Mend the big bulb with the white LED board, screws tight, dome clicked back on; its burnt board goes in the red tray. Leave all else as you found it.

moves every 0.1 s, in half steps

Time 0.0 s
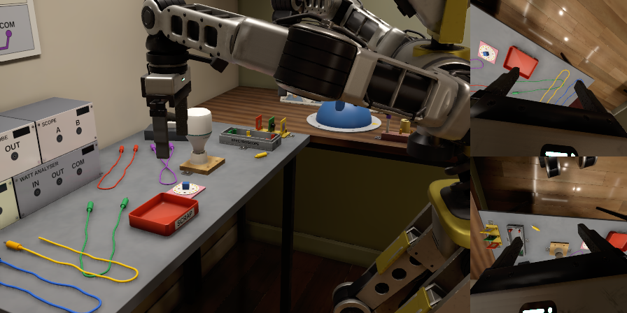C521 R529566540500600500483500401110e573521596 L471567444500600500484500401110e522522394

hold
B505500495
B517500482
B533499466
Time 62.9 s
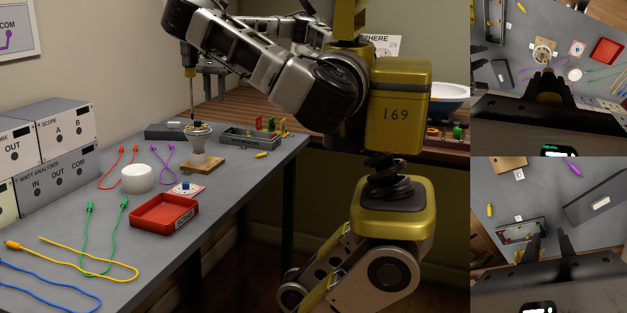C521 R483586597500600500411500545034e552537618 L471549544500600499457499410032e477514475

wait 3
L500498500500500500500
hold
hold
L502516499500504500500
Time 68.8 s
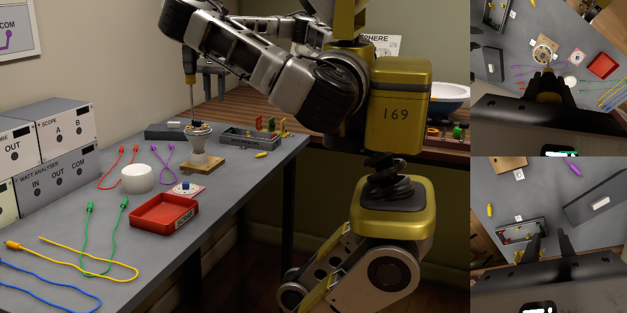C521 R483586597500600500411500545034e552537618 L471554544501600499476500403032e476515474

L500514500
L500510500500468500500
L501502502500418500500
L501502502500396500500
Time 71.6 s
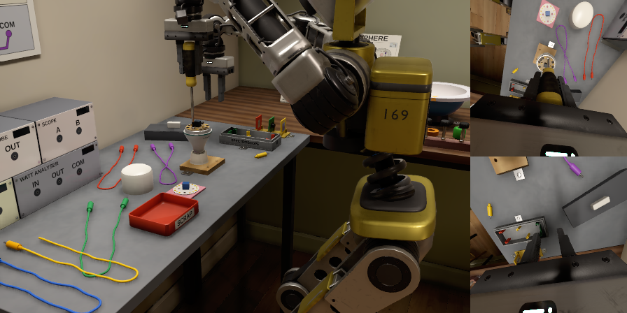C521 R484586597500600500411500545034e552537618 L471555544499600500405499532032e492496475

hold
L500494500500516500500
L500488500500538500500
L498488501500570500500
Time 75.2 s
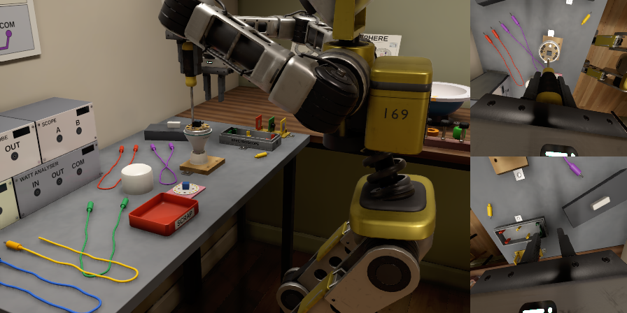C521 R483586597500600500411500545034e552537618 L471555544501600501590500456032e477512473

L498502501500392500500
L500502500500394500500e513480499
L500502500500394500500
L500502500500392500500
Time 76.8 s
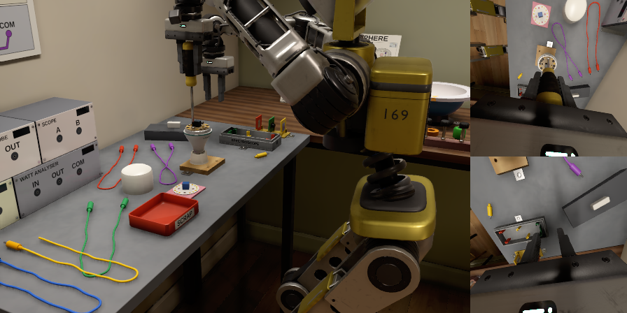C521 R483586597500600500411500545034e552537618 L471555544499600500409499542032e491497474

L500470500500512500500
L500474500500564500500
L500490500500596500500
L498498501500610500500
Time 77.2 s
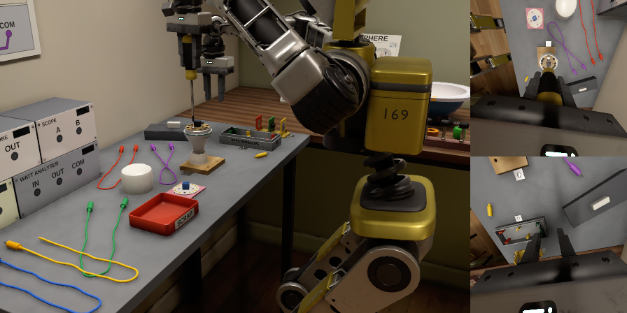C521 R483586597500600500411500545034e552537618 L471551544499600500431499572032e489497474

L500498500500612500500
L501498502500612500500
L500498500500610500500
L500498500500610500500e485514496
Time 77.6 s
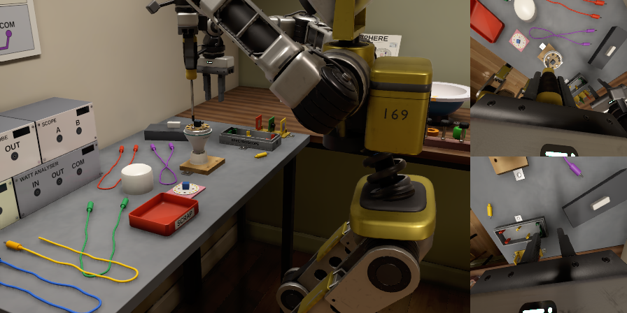C521 R483586597500600500411500545034e552537618 L471551544499600500506500600032e485502473

L500498500500612500500
L501498502500612500500
L500498500500612500500
L500498500500612500500
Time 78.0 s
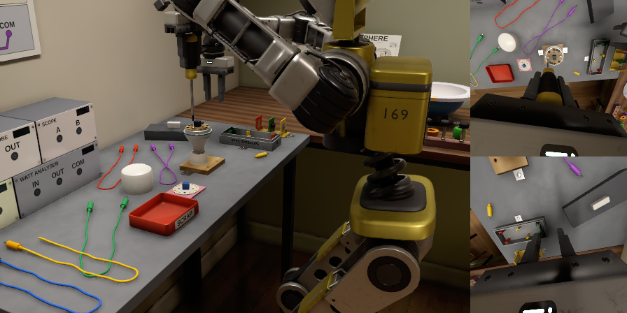C521 R483586597500600500411500545034e552537618 L471550544500600501578500562032e481505473

L502498499500612500500
L500498500500612500500e492512502
L500500500500612500500
L500498500500612500500
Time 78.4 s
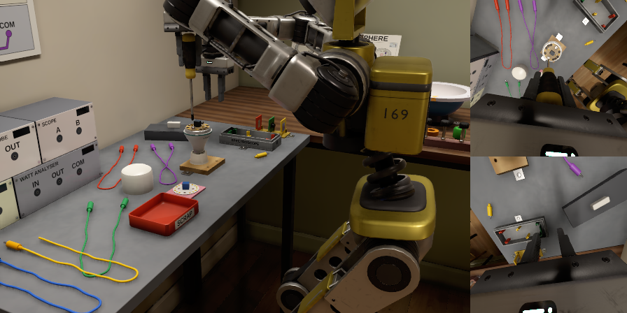C521 R483586597500600500411500545034e552537618 L471550544500600501599500484032e479509473

L502498499499612498500
L502498499500610500500
L503500501500610500500
L500498500500612500500
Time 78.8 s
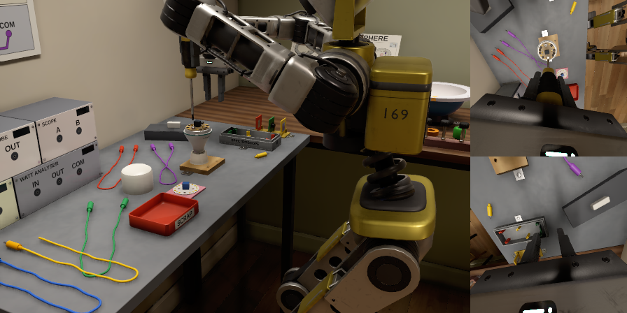C521 R483586597500600500411500545034e552537618 L471550544501600500555500416032e477512474

L500498500500612500500
L500498500500612500500e500506504
L500498500498604501500
L500498500498566501500
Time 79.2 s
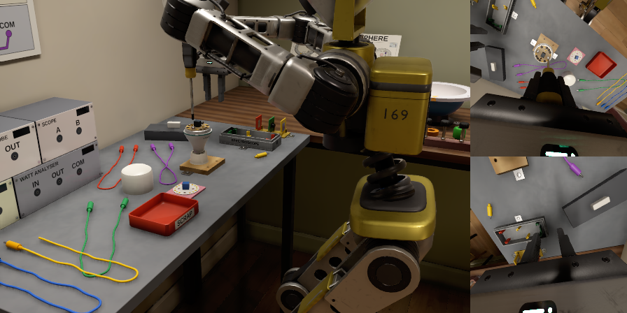C521 R483586597500600500411500545034e552537618 L471550544500600499477499403032e477514475

L500500500500524500500
hold
hold
L500498500500500500500
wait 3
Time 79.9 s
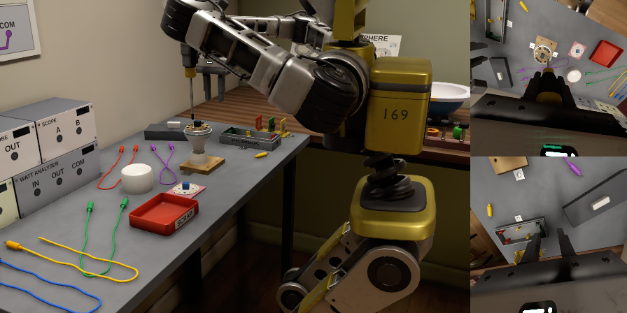C521 R483586597500600500411500545034e552537618 L471550544500600499466499406032e477515475

L500514500
L500526500500502500500
L500528500500508500500
L500520500500504500500
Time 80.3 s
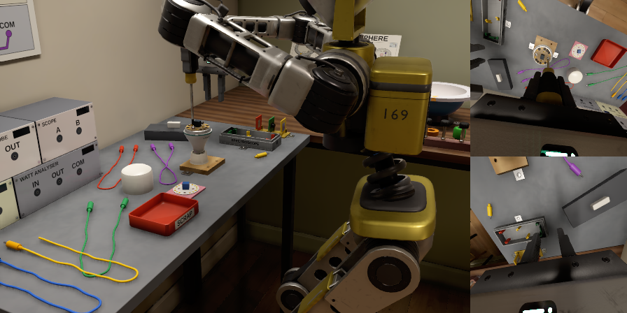C521 R483586597500600500411500545034e552537618 L471554544500600499464499407032e475517474

L500512500500464500500
L500504500500418500500
L500502500500396500500
L500502500500392500500
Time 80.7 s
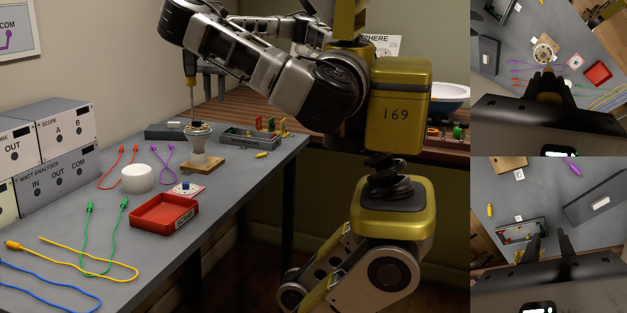C521 R483586597500600500411500545034e552537618 L471555544501600500511500401032e475516474

L500502500500392500500
L501502502500392500500
L501502502500392500500e509480496
L501502502500394500500
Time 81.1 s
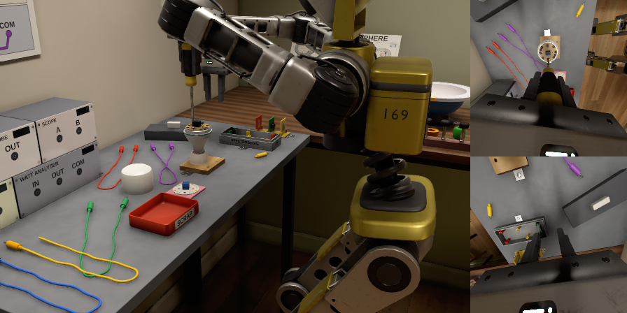C521 R483586597500600500411500545034e552537618 L471555544501600500573500431032e477513473

L500502500500394500500
L498502501500394500500
L498502501500392500500
L500502500500392500500
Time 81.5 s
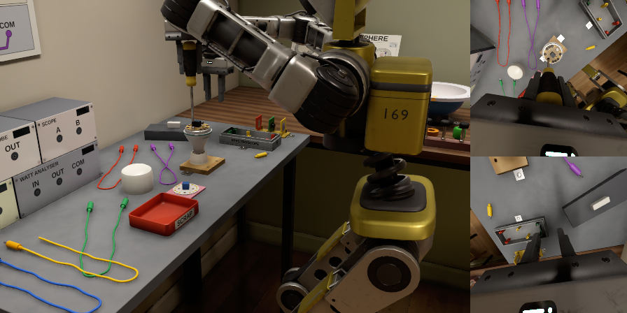C521 R484586597500600500411500545034e552537618 L471555544500600501599500514032e478510472

L500502500500394500500
L500502500500394500500e515478500
L500502500500392500500
L500502500500392500500
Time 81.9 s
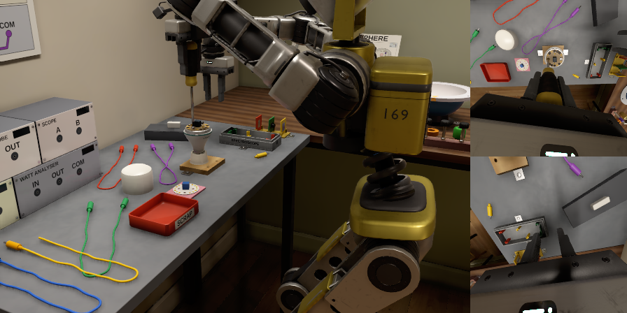C521 R484586597500600500411500545034e552537618 L471555544500600501559500581032e481505472

L500502500500394500500
L500502500500394500500
L500502500500394500500
L500502500500394500500
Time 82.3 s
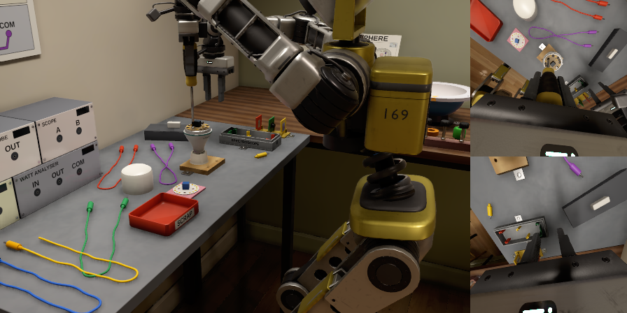C521 R484586597500600500411500545034e552537618 L471555544499600501484499599032e484502472

L500502500500392500500
L500502500500392500500e526478508
L500502500500394500500
L500500500498404501500
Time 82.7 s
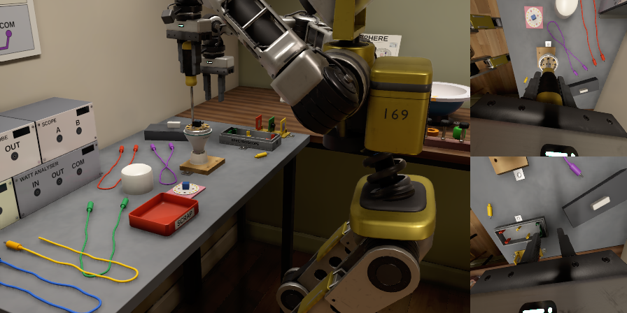C521 R484586597500600500411500545034e552537618 L471555543499600500418499557032e489498474

L500494500498454501500
L500488500500512500500
L500488500500564500500
L500494500500596500500
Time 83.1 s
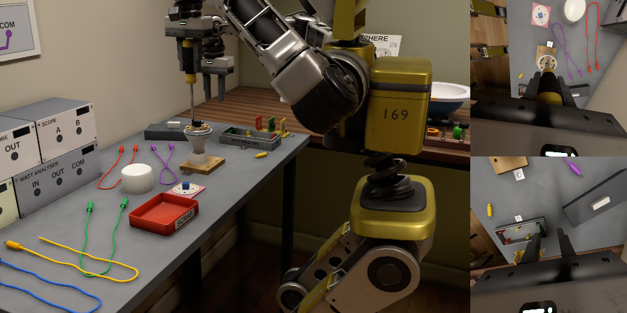C521 R483586597500600500411500545034e552537618 L471553544499600499418500557032e489498474

L500498500500608500500
L500500500500610500500
L500500500500612500500
L500498500500612500500
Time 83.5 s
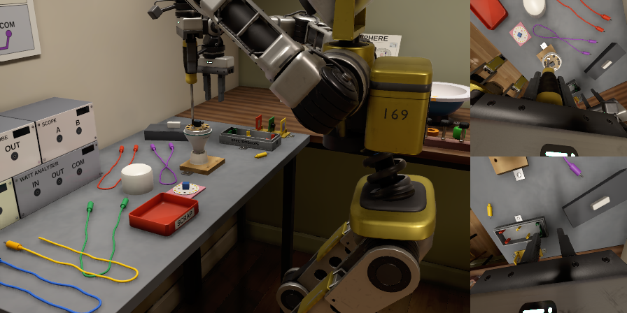C521 R483586597500600500411500545034e552537618 L471553544499600500486500599032e485502473

L500498500500612500500
L501500502500612500500e488514497
L500500500500610500500
L500500500500610500500
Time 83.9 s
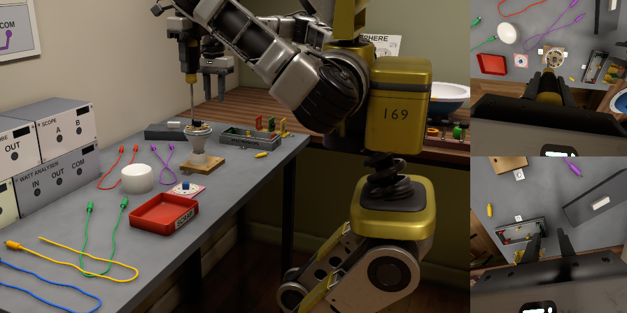C521 R483586597500600500411500545034e552537618 L471553544499600501564500577032e481505472

L500498500500612500500
L502500499500612500500
L503500501500612500500
L500500500499612498500
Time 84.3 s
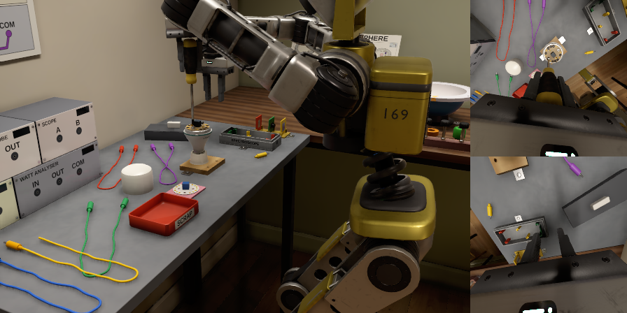C521 R483586597500600500411500545034e552537618 L471553544500600501600500505032e478510472

L500500500499612498500
L500498500500612500500e495510504
L502498499500612500500
L502498499500612500500
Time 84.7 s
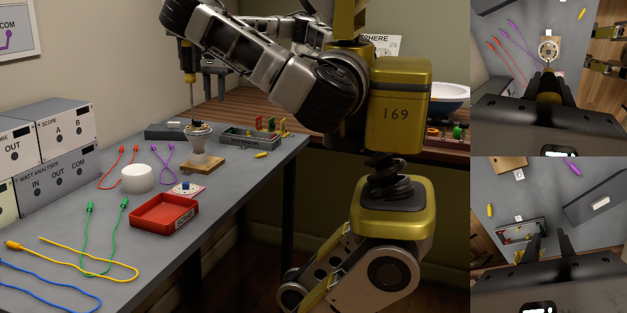C521 R483586597500600500411500545034e552537618 L471553544501600500571500429032e477513473

L501500502500612500500
L500500500500612500500
L500500500500612500500
L500500500500604500500
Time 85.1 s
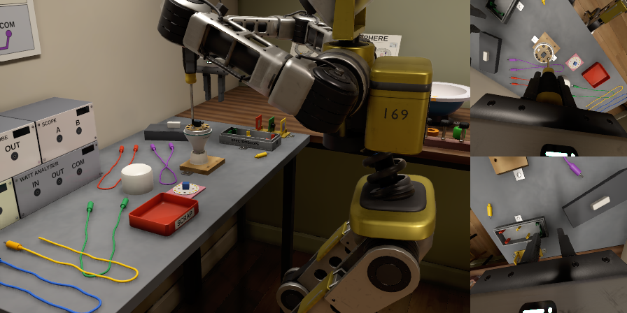C521 R483586597500600500411500545034e552537618 L471553544501600500495500400032e475516474

L500508500500572500500
L500514500
L500508500500470500500
L500502500500422500500
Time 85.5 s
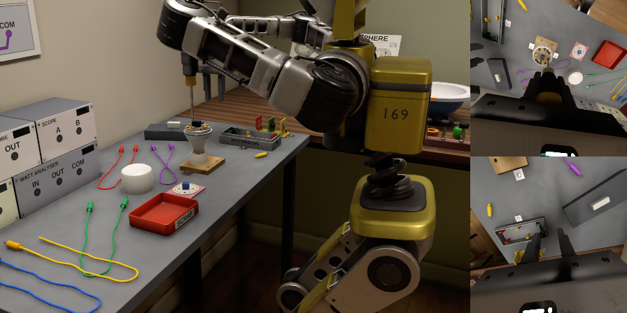C521 R483586597500600500411500545034e552537618 L471555544501600500473500404032e475518474

L501502502500402500500e506484495
L501502502500400500500
L501502502500398500500
L500502500500398500500
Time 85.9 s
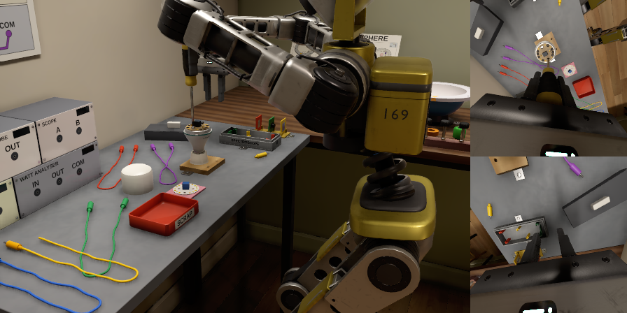C521 R484586597500600500411500545034e552537618 L471555544501600500545500411032e476515473

L500502500500398500500
L500502500500398500500
L498502501500398500500
L498502501500400500500
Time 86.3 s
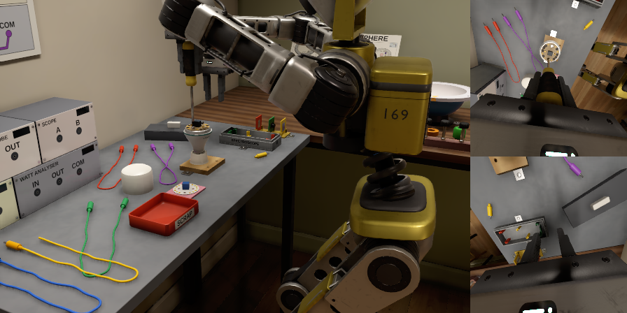C521 R483586597500600500411500545034e552537618 L471555544500600501594500467032e477512473

L498502501500400500500e509482496
L500502500500398500500
L500502500500398500500
L500502500500398500500
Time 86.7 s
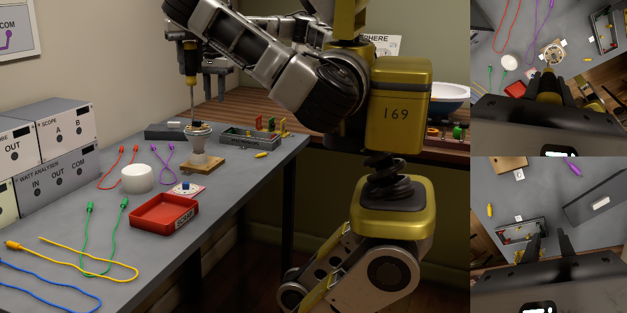C521 R483586597500600500411500545034e552537618 L471555544500600501592500540032e479508472

L500502500500398500500
L500502500500398500500
L500502500500400500500e518480501
L500500500500410500500
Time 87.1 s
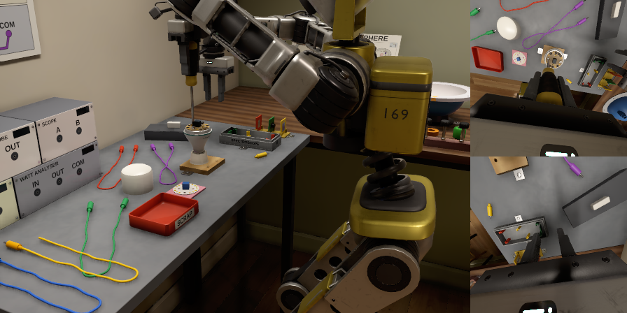C521 R483586597500600500411500545034e552537618 L471555544499600501547499588032e482505472

L500484500500456500500
L498470501500512500500
L500474500500560500500
L500488500500588500500
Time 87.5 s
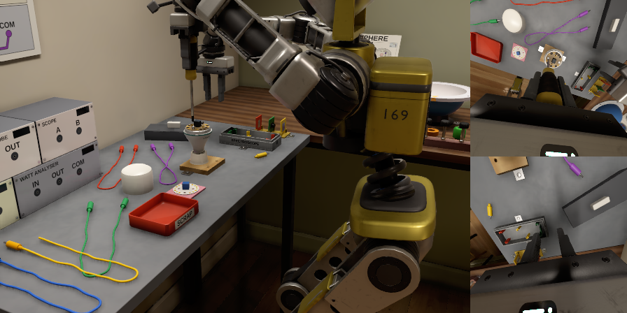C521 R483586597500600500411500545034e552537618 L471551544499600501531500595032e483504473

L500496500500598500500
L500498500500600500500
L502498499500602500500
L500498500500594500500
